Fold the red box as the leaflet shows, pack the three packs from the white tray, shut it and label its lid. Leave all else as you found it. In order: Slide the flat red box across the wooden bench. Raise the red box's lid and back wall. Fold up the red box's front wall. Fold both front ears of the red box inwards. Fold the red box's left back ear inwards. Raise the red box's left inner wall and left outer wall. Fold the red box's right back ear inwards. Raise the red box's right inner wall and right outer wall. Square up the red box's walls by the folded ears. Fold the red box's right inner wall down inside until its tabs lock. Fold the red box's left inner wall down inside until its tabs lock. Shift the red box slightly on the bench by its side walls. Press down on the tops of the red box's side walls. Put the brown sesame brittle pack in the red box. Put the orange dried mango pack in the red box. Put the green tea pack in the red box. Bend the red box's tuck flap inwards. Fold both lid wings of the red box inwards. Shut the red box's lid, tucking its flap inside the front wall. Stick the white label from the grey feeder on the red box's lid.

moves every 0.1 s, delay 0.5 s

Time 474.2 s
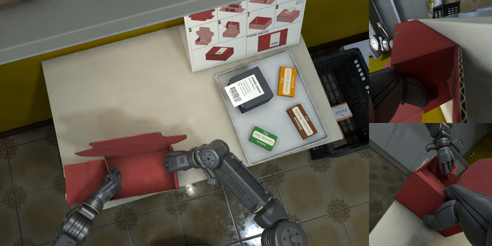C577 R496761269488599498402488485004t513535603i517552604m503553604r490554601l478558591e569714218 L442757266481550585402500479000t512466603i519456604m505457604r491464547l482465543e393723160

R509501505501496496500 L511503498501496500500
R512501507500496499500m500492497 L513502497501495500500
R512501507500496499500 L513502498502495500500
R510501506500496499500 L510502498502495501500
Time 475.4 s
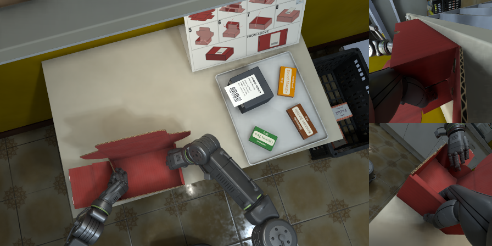C577 R500762272512599502403512478004t513537603i518553604m503554604r490554601l477555591e561708220 L446757265475549583404500471000t512466603i519456604m505457604r491464547l482465543e397732159

Rt500499500i499500500m500500501r499500500l500501500 Lt500501500i499500500m500501500
R502502500i500501500m500501500r499501500l500502500 Li499499500m500499500
Rt500499500i500502500m500502500r500502500l500503500 Lt500501500i500499500m499498500
Rt500499500i500502500m500502500r500503500l500503500 Lt500501499i500498499m500498499
Rt500497500i500503500m500503500r500503500l500504500 Lt500503499i500497499m500497499
Rt500485500i500511500m500510500r500510501l500509500 Lt500510500i500490500m500490500r500500502l500500502
Rt500478500i500518500m500518500r500513501l500511500 Lt500516501i500487501m500486501r500501503l500502504
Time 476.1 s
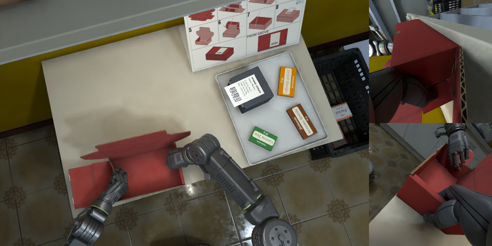C577 R500762272512599502403512478006t513535604i517554604m503554604r489554601l477554591e561708220 L447757265475549583404500471000t512468604i519455605m506456605r491464547l482465543e397731159

Rt500475501i500520501m500519501r500515501l500514501 Lt500516501m500488501r501503504l500501503
Rt499477501i500519501m500518501r500516500l500514499 Lt501512500i501494500r500502505l501502504
Rt499479500i500513500m500516500r500516500l500517495 Lt500504500r500500503l501501503
Rt500481498i500507499m500512500r500516500l500513494 Lt500497500r500500503
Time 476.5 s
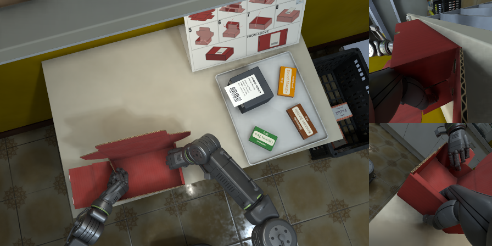C577 R500762273512599502403512479011t513534604i518557604m503557604r489557601l477558591e561709220 L447757265475550583404500471003t512470603i519453604m505454604r491464547l482465543e397731159

Ri500505499
Rm500505500 Lt500496500r500500502l500500501
Lt500497500
hold
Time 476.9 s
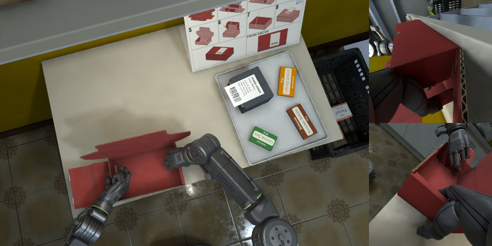C577 R500762273512599502403512479063t513505605i518582606m503580605r489577603l477577591e561709220 L447757265475549583404500471034t513487604i520440605m505440605r492466552l482467547e397731159

Lt500498500
hold
hold
hold
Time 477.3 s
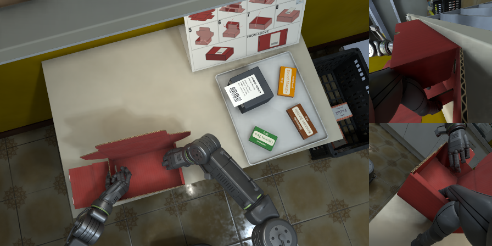C577 R500762273512599502403512479081t513490603i518589604m503590605r489590603l477586587e561709220 L447757265475549583404500471031t513483604i520440605m505440605r492466555l482467549e397731159

Rm501501500
hold
hold
Lt500500501
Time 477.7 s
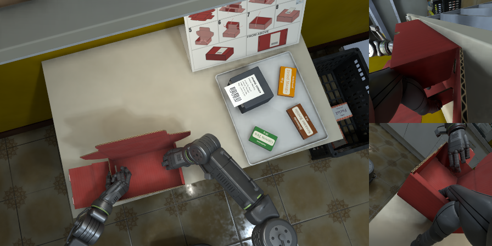C577 R500762273512599502403512479081t513490603i518589604m504591605r489590603l477586587e561709220 L447757265475549583404500471030t513482605i520440605m505440605r492466555l482467550e397731159

Rm500500499
hold
hold
Rm500499500
R500499499m500499501
Lt500500499
hold
hold
hold
hold
Rm499500500
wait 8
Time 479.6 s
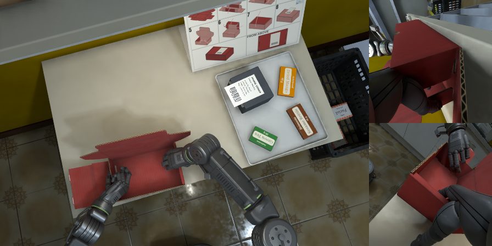C577 R500762273512599502403512479081t513490603i518589604m504589605r489590603l477586587e561709220 L447757265475549583404500471030t513482604i520440605m505440605r492466555l482467550e397731159

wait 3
Rm500499500
hold
hold
Rm501500500
hold
L500501500
hold
R500500499 L500500499
R500501499 Lt500500501
L500500499
L501491497
R500500498m499501500 L501476492
R499500497 L498464487497499496500
L491460483493498492500t500500499
R498499497500501499500 L484465483489497487500
R498499497m500502500 L479472484487497485500
R498499497 L478478485486497484500
R499499497 L477481486485497483500
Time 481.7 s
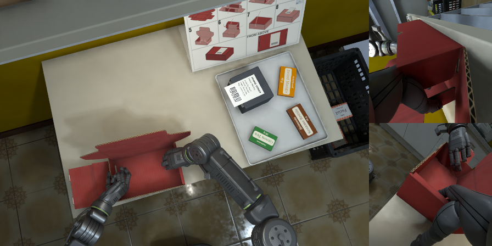C577 R500762273512599502403512479081t513490603i518589604m504589605r489590603l477586587e561709220 L447753264475549583404500471030t513482605i520440605m505440605r492466555l482467550e395730158

R499499497 L477483486485497483500
R499498498e499496500 L477483487485497483500
R499498498 L476484487485497483500
R499498498501501500500 L475485487485497484500
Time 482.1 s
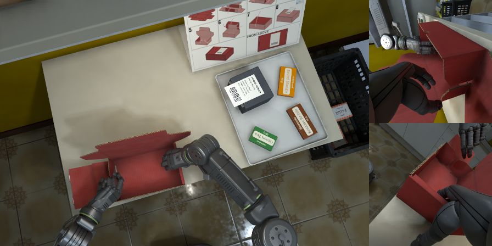C577 R499762272512599502403513479081t513490603i518589604m503589605r489590603l477586587e561709220 L443743259479559578406508468030t513482604i520440605m505440605r492466555l482467550e391724156

R499498497m500499500 L472488487485497483500
R499498497 L468491488485497483500
L462497490485497483500
R499499498500500499500 L455501492486497484500e497497494
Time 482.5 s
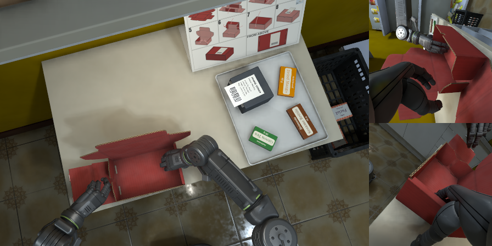C577 R499762271513599502403513480081t513490603i518589604m503590605r489590603l477586587e561708221 L435738253491576564410521462030t513482604i520440605m505440605r492466555l482467550e385716151

R499499498 L450505493486497484500e498497496
R499499498 L448506493486497484500e500499501
R499500498 L449507493486497484500
R500503498 L452507493486497485500
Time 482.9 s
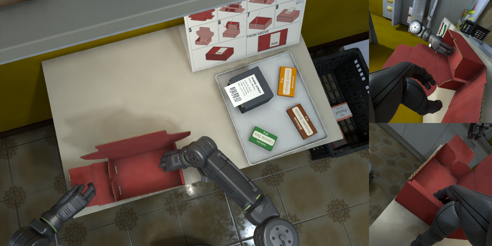C577 R498761271513599503403513480081t513490603i518589604m503590605r489590603l477586587e562707221 L426734249504586551417531454030t513482604i520440605m505440605r492466555l482467550e383714147

R500506498 L463505494489497488500
R501507499
R502507499 L491501498497499497500
R502506499
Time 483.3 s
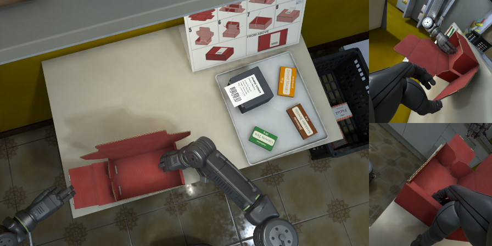C577 R497761271514599503403514480081t513490603i518589604m503590605r489590603l477586587e562707221 L410736246519591537425538446030t513482604i520440605m505440605r492466555l482467550e382713146

Rm501501501
L501500500
hold
hold
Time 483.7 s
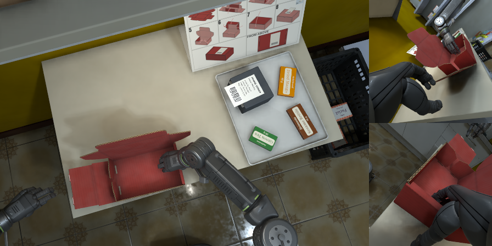C577 R497762271513599503403514480081t513490603i518589604m503589605r489590603l477586587e561708221 L399738244530591528431541440030t513482604i520440605m505440605r492466555l482467550e383714148

Rm500502502
hold
L502500501
hold
Rm501503501
